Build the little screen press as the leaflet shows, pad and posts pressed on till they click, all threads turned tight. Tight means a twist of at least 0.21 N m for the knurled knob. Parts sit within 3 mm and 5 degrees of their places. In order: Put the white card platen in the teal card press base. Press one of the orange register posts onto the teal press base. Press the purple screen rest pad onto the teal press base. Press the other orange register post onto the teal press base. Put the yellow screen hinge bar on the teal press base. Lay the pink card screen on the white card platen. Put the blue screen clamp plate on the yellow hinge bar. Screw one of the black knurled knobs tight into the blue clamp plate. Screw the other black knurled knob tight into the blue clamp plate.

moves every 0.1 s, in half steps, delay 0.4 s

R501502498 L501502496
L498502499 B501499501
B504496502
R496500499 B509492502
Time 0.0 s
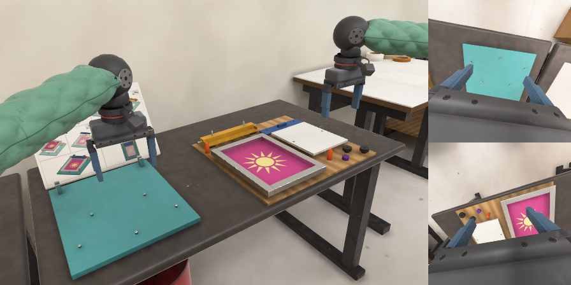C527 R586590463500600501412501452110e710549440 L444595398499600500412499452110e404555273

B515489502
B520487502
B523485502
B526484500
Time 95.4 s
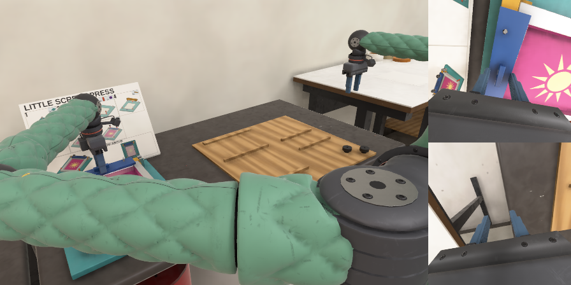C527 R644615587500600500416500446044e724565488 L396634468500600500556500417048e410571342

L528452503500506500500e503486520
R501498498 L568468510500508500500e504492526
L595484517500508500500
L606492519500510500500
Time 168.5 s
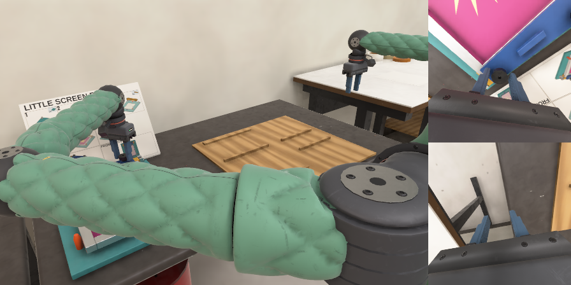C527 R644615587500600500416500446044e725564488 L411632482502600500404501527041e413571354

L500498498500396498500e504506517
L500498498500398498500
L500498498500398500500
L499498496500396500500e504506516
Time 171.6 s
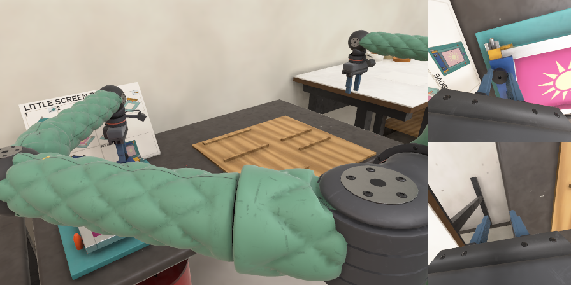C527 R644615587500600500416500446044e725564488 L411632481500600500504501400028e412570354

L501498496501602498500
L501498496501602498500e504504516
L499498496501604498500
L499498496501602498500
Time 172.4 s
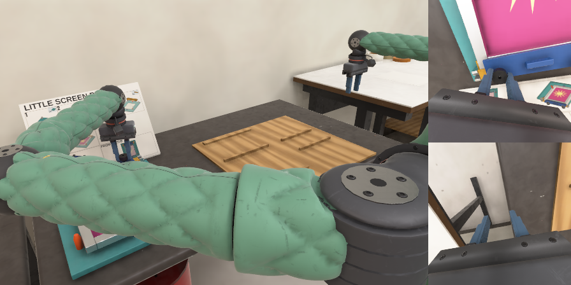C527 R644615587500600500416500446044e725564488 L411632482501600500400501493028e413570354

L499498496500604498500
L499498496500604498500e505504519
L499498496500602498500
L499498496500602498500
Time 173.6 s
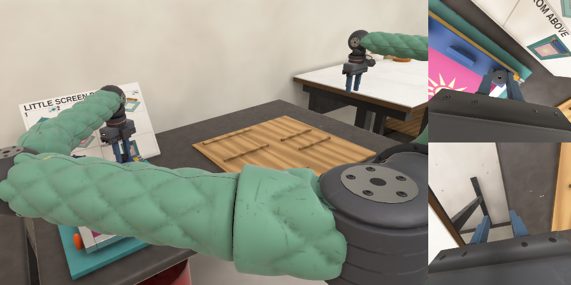C527 R644615587500600500416500446044e725564488 L411632481500600499563500578028e413570354

hold
hold
L500498498500500500513
hold
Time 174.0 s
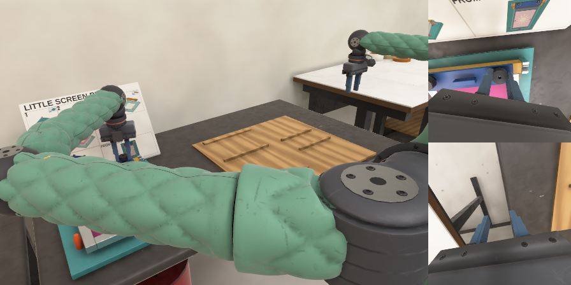C527 R644615587500600500416500446044e725564488 L411632481500600499598500519028e413570354

hold
hold
L500498498500492500500
Re484502510 L500496498500456500500e504502517
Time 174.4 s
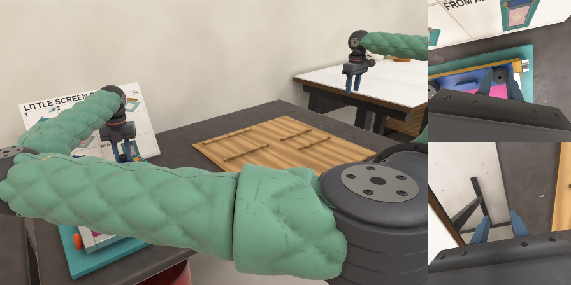C527 R644615587500600500416500446044e725564488 L411632481500600499599500515028e413571354

L499496496500418500500
L499496496500400500500e504506517
L500498498500396500500
L501498498500394500500e504502517
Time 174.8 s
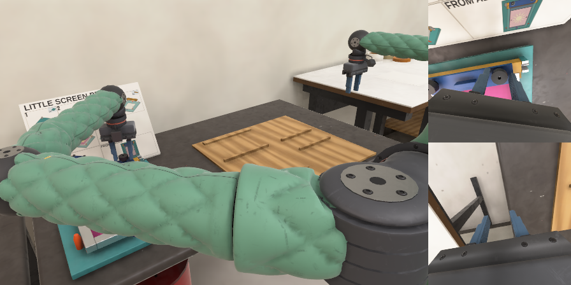C527 R644615587500600500416500446044e725564488 L411632481500600499598501521041e413571354

L501498498500394500500
L500496498500394500500
L500498498500396500500e504504517
L500498498500396500500
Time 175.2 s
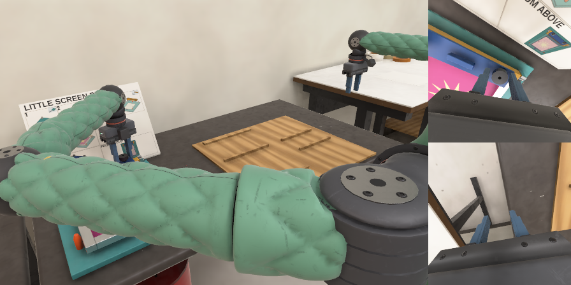C527 R644615587500600500416500446044e725564488 L411632481500600499558501581041e413571355

L501496496500396500500
L501498496500394498500e503504514
L500498498500394500500
L498498499500396500500
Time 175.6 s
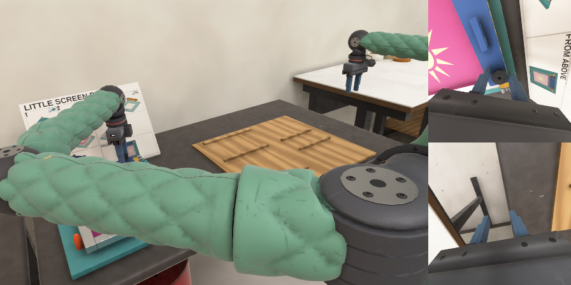C527 R644615587500600500416500446044e725564488 L411632481501600499483501599041e413570354

L500498498500396500500e504504516
L499498496500396500500
L500496498500394500500
L499498496500396498500e504506516
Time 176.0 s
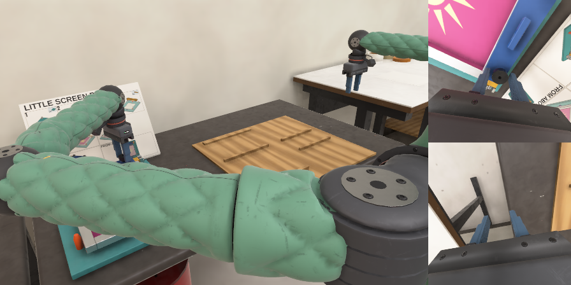C527 R644615587500600500416500446044e725564488 L411632481501600500418501557041e413570354

L500498498500394498500
L500498498500394500500
L500498498500396500500e504506517
L500496498500394500500
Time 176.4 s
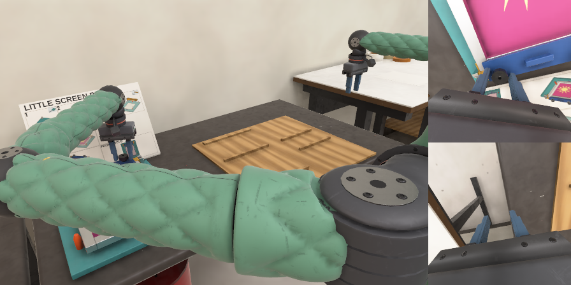C527 R644615587500600500416500446044e725564488 L411632481501600501401501484041e412571354

L499496496500396500500e504500516
L499500496500396500500
L500496498500394500500
L500498498500394500500e504504517
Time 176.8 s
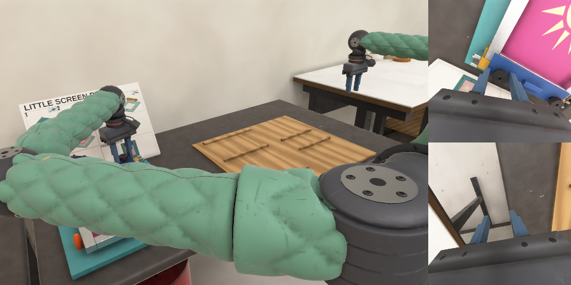C527 R644615587500600500416500446044e725564488 L411632482500600501442501418041e412571354

L499498496500394500500
L499496496500394500500e504504517
L500496498500402500500
L500498498500440500500
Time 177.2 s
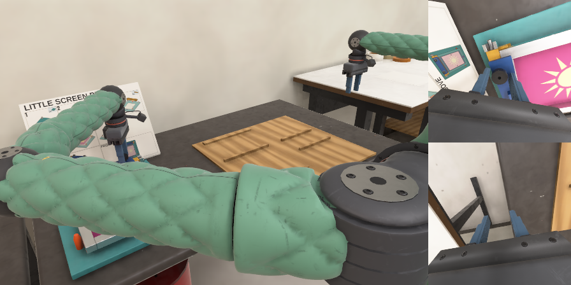C527 R644615587500600500416500446044e725563488 L411632481500600501517501401041e412571354

L501500498500478500500
L500498498
hold
L499498496500500500460
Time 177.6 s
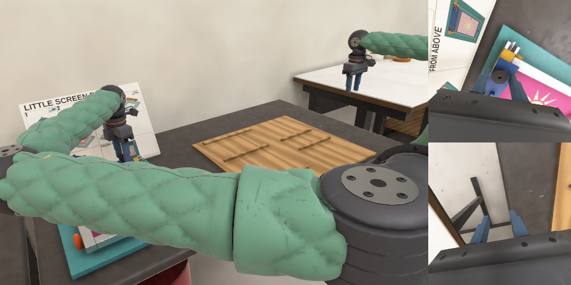C527 R644615587500600500416500446044e725564488 L411632481499600500578500438041e413570354

L499498496500500500460
L500498498500500500460
L500496498502500500462
hold
hold
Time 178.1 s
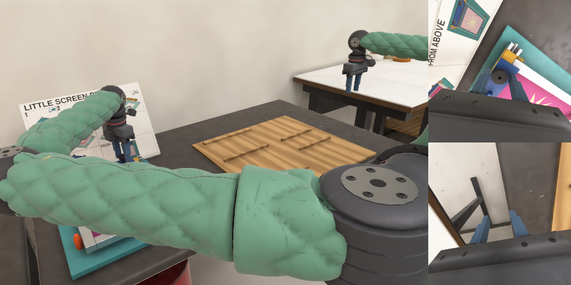C527 R644615587500600500416500446044e725564488 L411632481499600500581500441041e413570354

L501496498500508500500
L501496498500544500500e504500517
L500496498500584500500
L500496498500602500500e504502517
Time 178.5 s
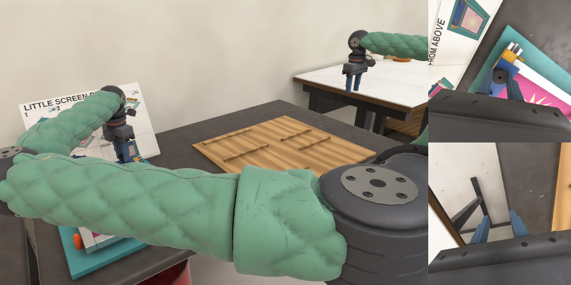C527 R644615587500600500416500446044e725564488 L411632481499600500581500441029e413570354

L500496498502604500500
L501496498502604500500
L501496498502604500500e503504514
L501496498502604500500
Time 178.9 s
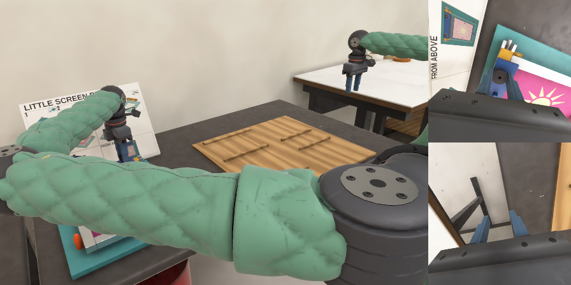C527 R644615587500600500416500446044e725564488 L411632481499600500558500418028e413570354

L501496498502604500500
L501496496502604500500e503510514
L501496496501606498500
L501496496501606498500e504502516
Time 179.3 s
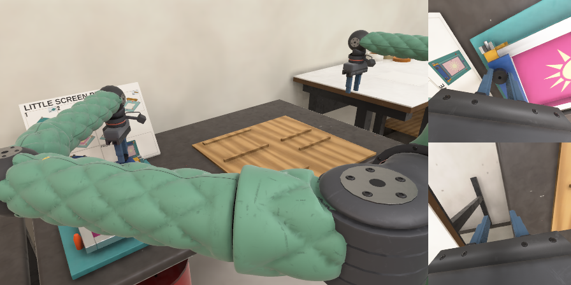C527 R644615587500600500416500446044e725564488 L411632481500600501484501401028e412570354

L501496496502604500500
L501496496502604500500
L501496496501606498500e504508517
L499496496501604498500
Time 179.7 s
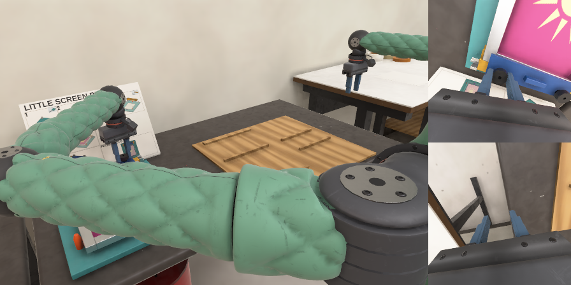C527 R644615587500600500416500446044e725564488 L411632482500600501419501442028e412571354

L499496496501604498500
L499498496500604498500e505502519
L501496496500604500500
L499496496500604500500
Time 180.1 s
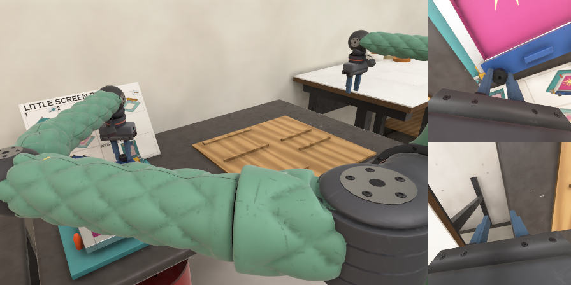C527 R644615587500600500416500446044e725564488 L411632482501600500401501517028e412570354

L499496496500606498500e505504519
L499496496501604498500
L499496496500606500500
L499496496500604500500e505504519
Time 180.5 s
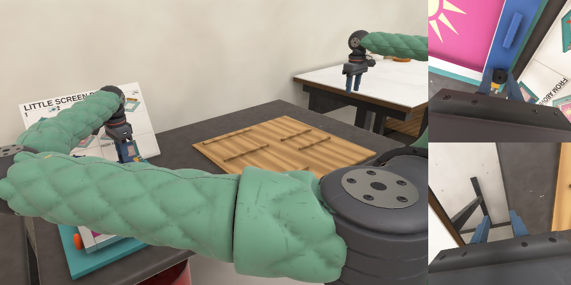C527 R644615587500600500416500446044e725565488 L411632481501600500441501581028e413570354

L500496498500606500500
L500496498500604500500
L500496498500604500500e505504519
L500496498500606500500
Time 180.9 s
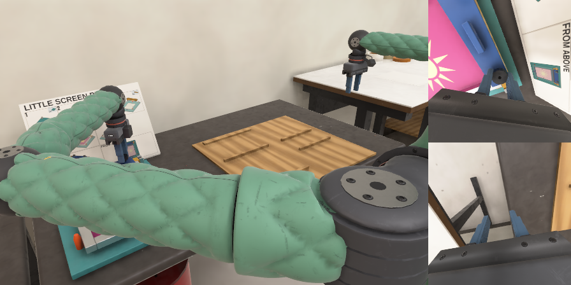C527 R644615587500600500416500446044e725565488 L411633481501600499516501599028e413571354

L500496498502598500500
L500496498500560500500
hold
hold
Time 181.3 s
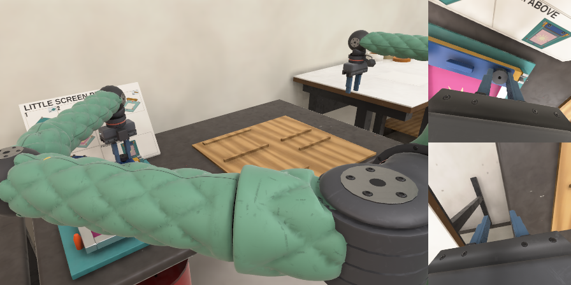C527 R644615587500600500416500446044e725564488 L411633481500600499581501558028e413570354

hold
L501496498500500500513
hold
hold
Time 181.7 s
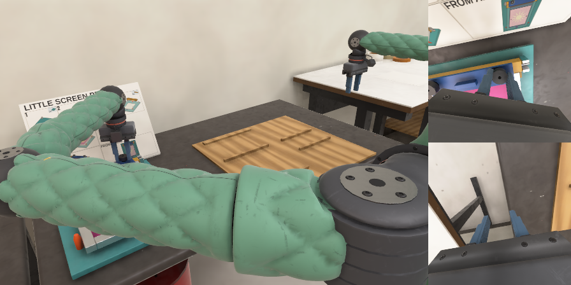C527 R644615587500600500416500446044e725564488 L411633481500600499599501515028e413571354

hold
L497500497500476500500e504498517
L499500496500436500500
L500496498500406500500
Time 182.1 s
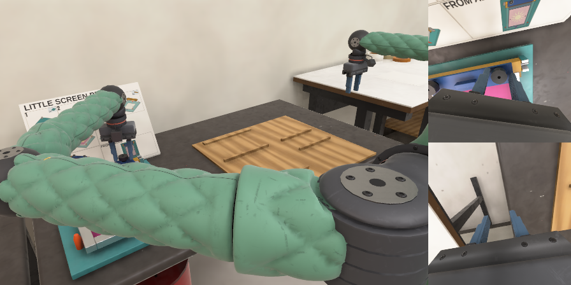C527 R644615587500600500416500446044e725564488 L411632481500600499599501515041e413571354

L500498498500396500500e505506519
L500498498500394500500
L501496498500394500500
L501498496500396500500e504506516
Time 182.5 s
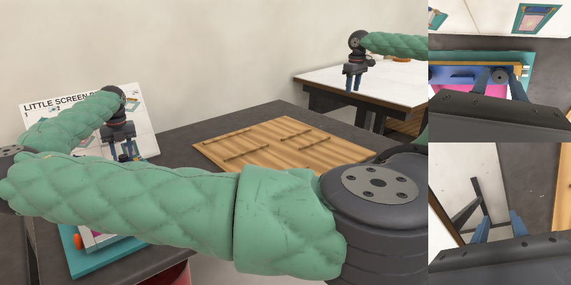C527 R644615587500600500416500446044e725564488 L411633481500600499589501545041e413570354

L500498498500396500500
L500496498500394500500e504502517
L500498498500394500500
L500498498500394500500
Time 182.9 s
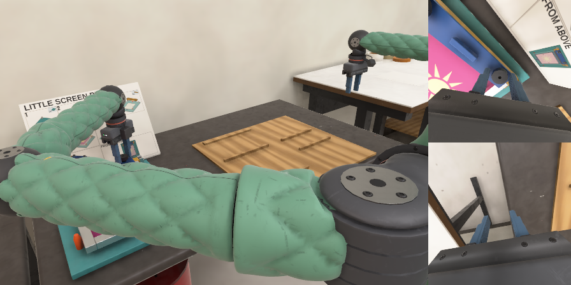C527 R644615587500600500416500446044e725564488 L411632481501600499532501595041e413571354

L499498496500398500500e504506516
L499498496500394500500
L500496498500396500500e504502516
L500498498500396498500
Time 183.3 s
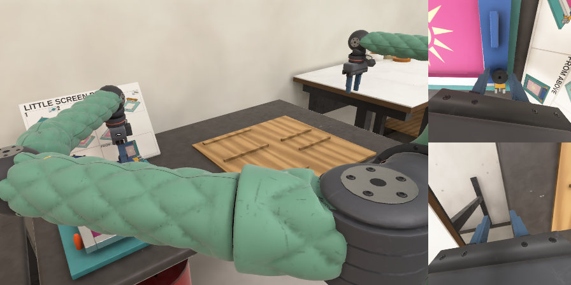C527 R644615587500600500416500446044e725564488 L411632481501600500455501589041e413570354

L500496498500394498500e504506516
L499498496500398500500
L499498496500396500500e503504514
L500498498500396500500
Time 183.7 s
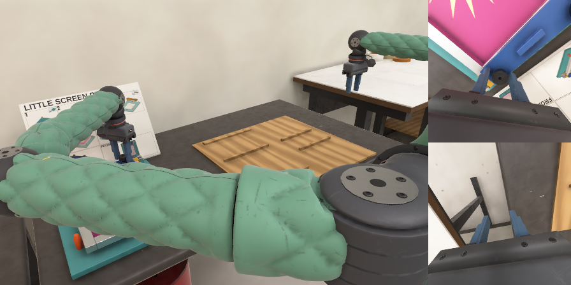C527 R644615587500600500416500446044e725564488 L411633481501600500405501531041e413571354

L500496498500394500500e504500516
L500498498500394500500
L500496498500396500500
L500498498500396498500e505508519
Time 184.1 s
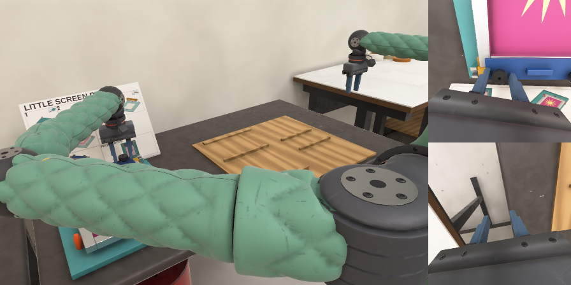C527 R644615587500600500416500446044e725564488 L411633481501600501410501456041e412571353

L499498496500398500500
L499498496500396500500e504500516
L500500498500394500500
L500496498500396500500
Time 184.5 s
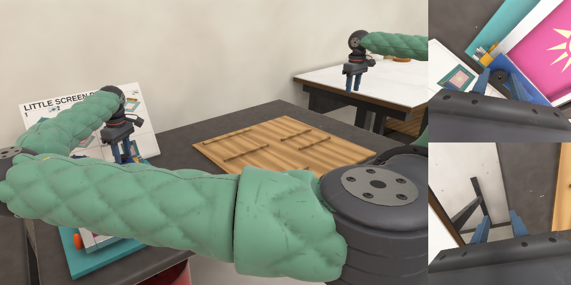C527 R644615587500600500416500446044e725564488 L411632481500600501469501405041e412571353

L500496498500396500500e505506519
L499498496500418500500
L500498498500462500500
hold
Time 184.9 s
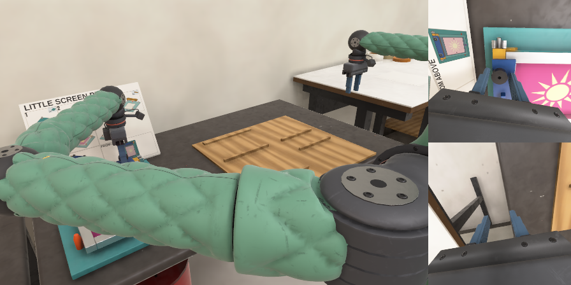C527 R644615587500600500416500446044e725564488 L411633481500600500545500411041e412570354

L500496498
hold
L499498496500500500460
L499498496500500500460
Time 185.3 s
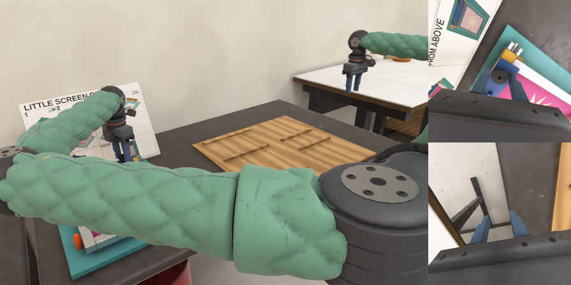C527 R644615587500600500416500446044e725564488 L411633481500600500581500441041e413570354

L500498498500500500464
hold
L500498498500524500500
L500498498502568500500e503500514
L501498498502598500500
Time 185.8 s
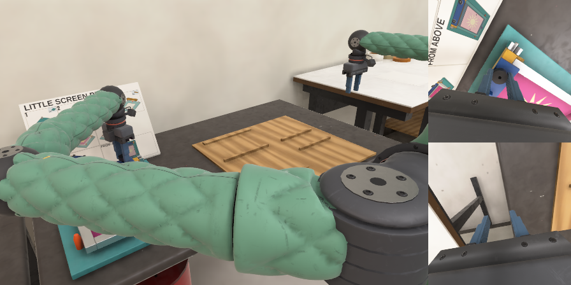C527 R644615587500600500416500446044e725564488 L411633481500600500581500441029e413570354

L501498498502610500500
L501498498502612500500e503508514
L501498498502610500500
L501498498502608500500
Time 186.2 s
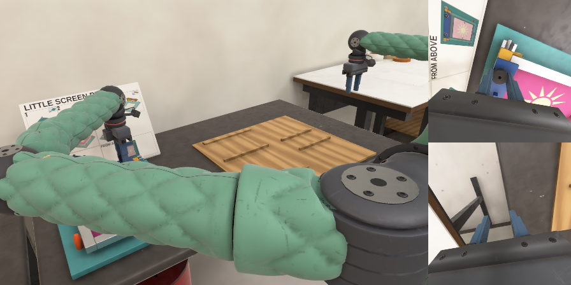C527 R644615587500600500416500446044e725564488 L411633481500600500558500418028e413570354

L501498498502610500500e503504514
L501498498502610500500
L501498498501610498500
L501498496501608498500e504508516
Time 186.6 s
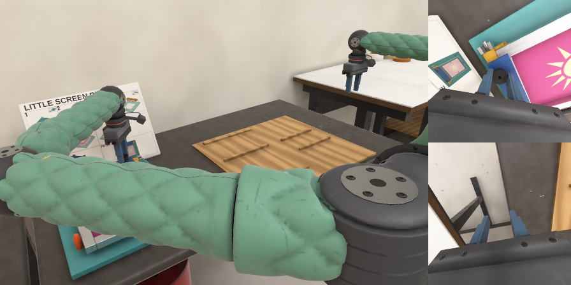C527 R644615587500600500416500446044e725564488 L411633481500600500479500402028e412570354

L501498496501608498500
L501498496501608498500e504504516
L501498496501612498500
L501498496501610498500
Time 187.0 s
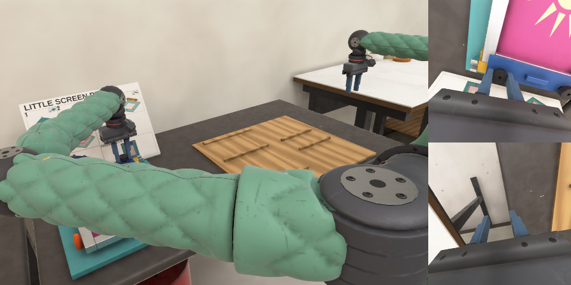C527 R644615587500600500416500446044e725564488 L411633481500600500414500449028e412571354

L501498496501608498500e504504516
L499498496500610498500
L499498496500608498500
L499498496500610498500e505506519
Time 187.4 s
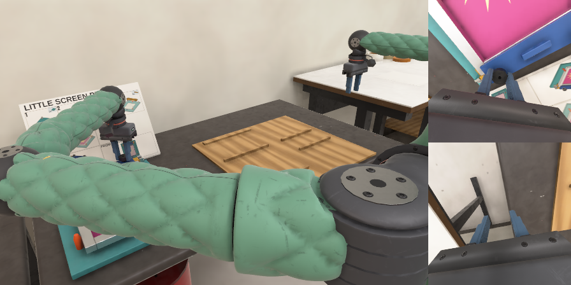C527 R644615587500600500416500446044e725564488 L411633481500600500404500528028e412570354

L499498496500612498500
L499498496500588498500
L499496496500542498500
hold
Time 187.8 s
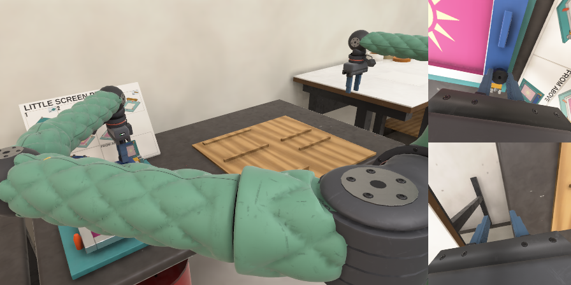C527 R644615587500600500416500446044e725564488 L411633481501600500454500589028e413571354

hold
L499496496500538500500
L499498496500570500500
L499498496500554500500
